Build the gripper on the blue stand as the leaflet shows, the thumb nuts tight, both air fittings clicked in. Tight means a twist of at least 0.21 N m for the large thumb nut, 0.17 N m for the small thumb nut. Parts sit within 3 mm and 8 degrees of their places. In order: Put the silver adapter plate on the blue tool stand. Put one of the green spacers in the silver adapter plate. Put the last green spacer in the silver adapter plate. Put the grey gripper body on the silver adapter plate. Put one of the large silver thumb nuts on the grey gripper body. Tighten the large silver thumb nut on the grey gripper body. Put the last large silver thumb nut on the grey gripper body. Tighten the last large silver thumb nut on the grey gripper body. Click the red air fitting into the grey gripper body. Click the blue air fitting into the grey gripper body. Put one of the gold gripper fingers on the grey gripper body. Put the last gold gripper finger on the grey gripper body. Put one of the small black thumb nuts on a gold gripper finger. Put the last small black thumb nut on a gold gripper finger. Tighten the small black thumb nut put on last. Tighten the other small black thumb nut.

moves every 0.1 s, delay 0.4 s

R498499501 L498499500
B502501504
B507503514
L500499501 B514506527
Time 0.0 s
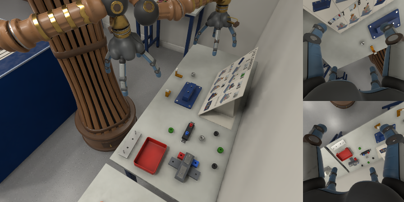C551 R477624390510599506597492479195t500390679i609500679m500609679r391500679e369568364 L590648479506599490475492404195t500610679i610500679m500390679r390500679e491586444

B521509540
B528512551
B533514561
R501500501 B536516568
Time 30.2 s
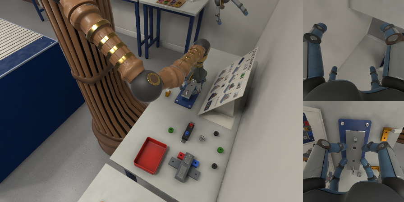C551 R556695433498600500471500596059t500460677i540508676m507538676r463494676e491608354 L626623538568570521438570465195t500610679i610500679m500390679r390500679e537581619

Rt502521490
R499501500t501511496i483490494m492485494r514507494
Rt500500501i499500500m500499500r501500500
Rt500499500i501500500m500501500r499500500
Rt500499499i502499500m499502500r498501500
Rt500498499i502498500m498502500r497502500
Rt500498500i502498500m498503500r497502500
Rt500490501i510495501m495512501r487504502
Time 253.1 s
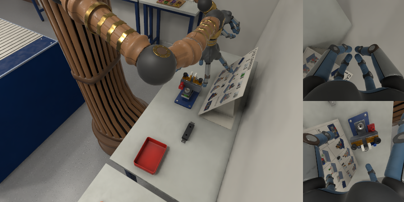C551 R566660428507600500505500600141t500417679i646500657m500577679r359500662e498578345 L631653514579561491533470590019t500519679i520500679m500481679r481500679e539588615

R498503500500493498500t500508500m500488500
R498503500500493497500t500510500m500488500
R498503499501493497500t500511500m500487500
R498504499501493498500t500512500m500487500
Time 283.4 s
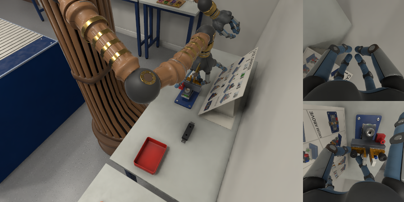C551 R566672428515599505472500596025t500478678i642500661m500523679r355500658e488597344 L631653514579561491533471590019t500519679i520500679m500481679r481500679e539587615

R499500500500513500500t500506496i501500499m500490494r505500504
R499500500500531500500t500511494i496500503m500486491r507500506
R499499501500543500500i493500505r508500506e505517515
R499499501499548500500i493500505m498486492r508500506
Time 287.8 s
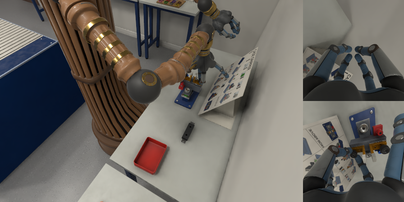C551 R566672428515599497522500597018t500481678i635500666m500519678r365500666e490604350 L631653514579561491533470590019t500519679i520500679m500481679r481500679e539588615

R500499501500543500500r509500504
R499499500499523500500i497500501m498487493r508500504
hold
R499499500500500499500i499500500m499487493
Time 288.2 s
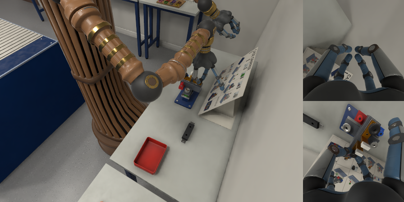C551 R566672428508599488583500555018t500481678i625500673m500519678r375500672e492614360 L631653514579561491533470590019t500519679i520500679m500481679r481500679e539588615

Ri497500501
Rt500506497i498500501m500492496
R499499500500499500500t500501499i501500500m500499499e505492497
R499499499501493500500t500499500m500501500r499500500e507482490
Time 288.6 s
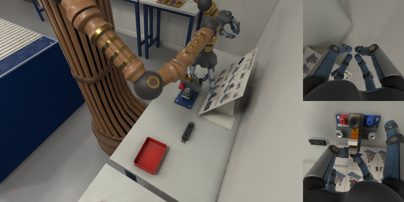C551 R566672428504599485596501528018t500481678i620500675m500519678r384500677e492616363 L631653514579561491533470590019t500519679i520500679m500481679r481500679e539588615

R499499498504478502500t500499500m500502500e503478483
R498499498507465504500t500498500m500502500
R498499497506457504500t500498500m500503500
R498499498503452502500t500498499e500480485
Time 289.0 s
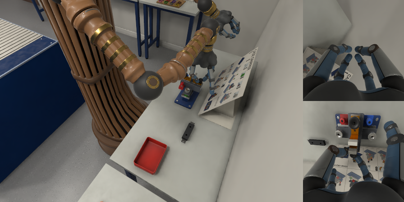C551 R566672428504599485596500530020t500480679i620500675m499520678r384500677e494613360 L631653514579561491533470590019t500519679i520500679m500481679r481500679e539588615

R498499499501450500500i503500498r497500498
R499498499501450500500t500499500i513500492r485500491
R498499499500450497500i519500488m501501500r480500487e499481486
R497499498501450492500i516500489r484500490
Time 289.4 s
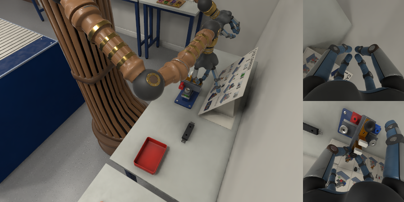C551 R566673428505600495566501575025t500477679i621500675m499522678r383500677e493605353 L631653514579561491533470590019t500519679i520500679m500481679r481500679e539588615

R496499498501463492500i512500490r487500491
R497499499501484496500i508500493r492500494
Rr492500494
hold
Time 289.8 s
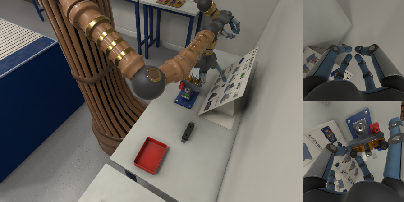C551 R566673428510599500495500600028t500476679i635500666m500523678r368500668e491596346 L631653514579561491533471590019t500519679i520500679m500481679r481500679e539588615

Rr496500497
R499499499t500505500i501500499m500496500
hold
R498499499500501500500t500505500m500496500
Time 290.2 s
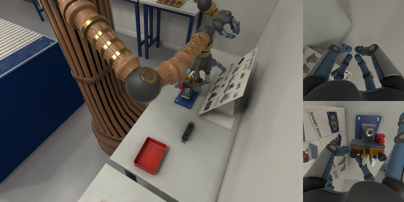C551 R566672428515599504472500596028t500476679i645500658m500524678r356500659e489596344 L631653514579561491533470590019t500519679i520500679m500481679r481500679e539588615

R498499499t500504500m500495500
R498499499500501500500t500503499i499500501m500496498r501500501
R499499500500502500500t500506496i494500505m500490494r504500503
R499500500500513500500t500509494i492500506m500485491r508500507e503503504
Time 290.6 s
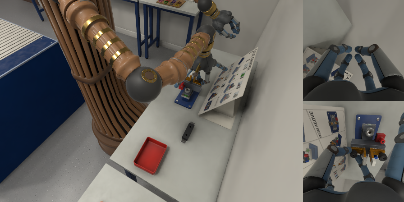C551 R566672428515599504472500596022t500480679i646500658m500521679r354500657e489596344 L631653514579561491533470590019t500519679i520500679m500481679r481500679e539588615

R498499500500531500500i492500506r508500506
R498499501500543500500t500509495i492500506r508500506
R499499501500548500500i492500506r508500506
R499499501499549500500i492500505r508500505e507520521
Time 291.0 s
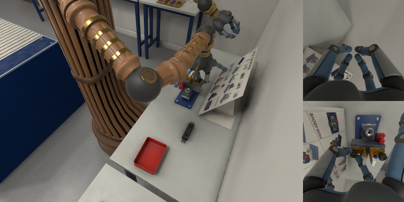C551 R566672428515599504477500597019t500481679i643500660m501520678r357500660e490596345 L631653514579561491533470590019t500519679i520500679m500481679r481500679e539588615

R499499501499549500500i492500505r508500505
R500499501499550499500i492500505r508500505
R500499501499551499500i492500505m498486492r508500505e506520525
R500499501500543500500i492500504m498486493r509500505
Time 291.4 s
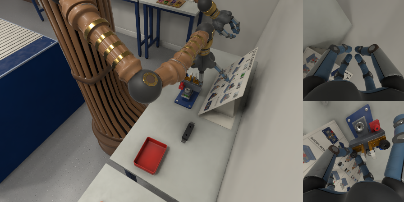C551 R566672428514599495540499592018t500482678i633500667m501520678r366500667e491605352 L631653514579561491533470590019t500519679i520500679m500481679r481500679e539588615

R499499500500523500500t500510495i491500504r506500503
hold
Ri496500502r503500501
hold
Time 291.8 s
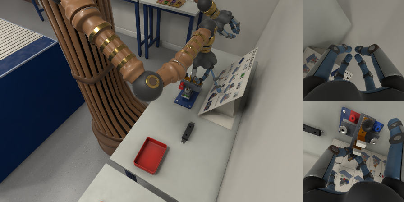C551 R566672428506599486592500539018t500481678i624500673m501519678r376500673e493614361 L631653514579561491533470590019t500519679i520500679m500481679r481500679e539587615

Rt500506497m499492496
Rt500501499i501500500m500498499r498500499e505492498
R499499499501492500500t500499500i501500499m500501500
R499499498505475502500t500498500m500501500e500486486
